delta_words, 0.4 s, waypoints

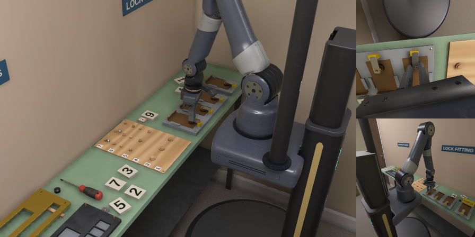R 75 967 1426, 0 100 0, -30 0 -95, 16. Base. Camera 1008, 1 57 82, 100 -2 0

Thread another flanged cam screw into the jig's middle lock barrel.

R left 2 up 4 ccw 4 B500500500
